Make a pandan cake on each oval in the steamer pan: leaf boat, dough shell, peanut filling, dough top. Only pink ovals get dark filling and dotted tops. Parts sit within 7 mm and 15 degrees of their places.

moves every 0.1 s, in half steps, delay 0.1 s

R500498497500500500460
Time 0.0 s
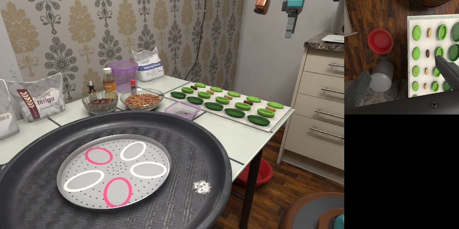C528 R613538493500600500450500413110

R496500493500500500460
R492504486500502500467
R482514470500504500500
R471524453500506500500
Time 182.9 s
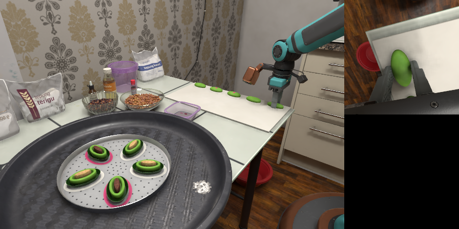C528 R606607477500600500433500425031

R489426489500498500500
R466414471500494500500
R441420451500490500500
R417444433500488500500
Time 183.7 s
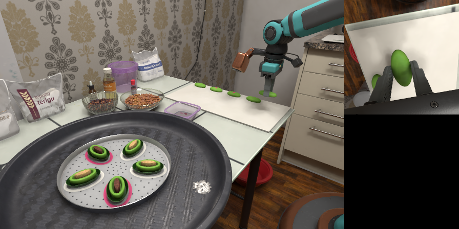C528 R585589461501600500442501419031

R396498417500484503500
R395498415499484501500
R395500415499484501500
R395500415499484501500
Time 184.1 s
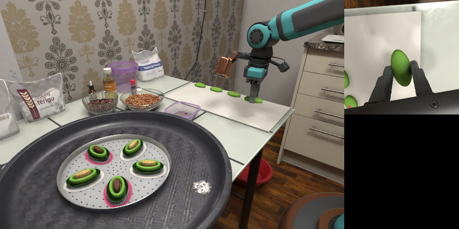C528 R567589447501600501450501413031

R395500415500484503500
R395498415499484501500
R395500415499484501500
R395500415499484501500
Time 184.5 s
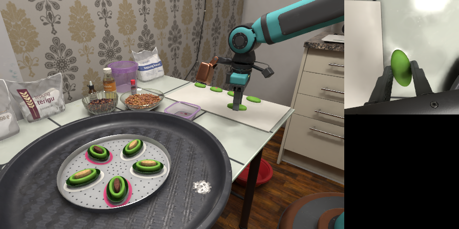C528 R548589432500600501459501409031

R395500415499484501500
R395500415499484501500
R395500415499484501500
R395500415499482501500
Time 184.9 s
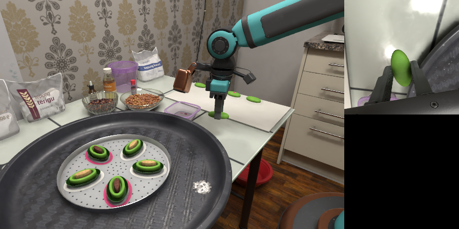C528 R530589418500600501468501405031

R396500417499484501500
R395500418499484501500
R395500418499484501500
R393500417499484501500
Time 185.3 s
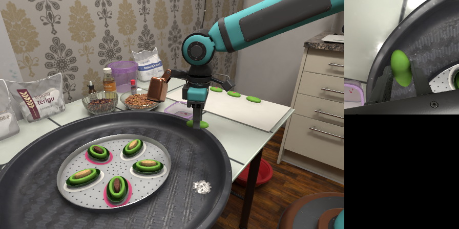C528 R511589403500600501478501402031

R395502415499484501500
R396504417499484501500
R399510420499484501500
R410518431499486501500
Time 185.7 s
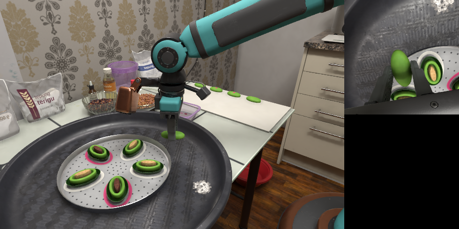C528 R492590389500600501488501401031

R427524443499488501500
R452526463
R475522480499496501500
R492516494
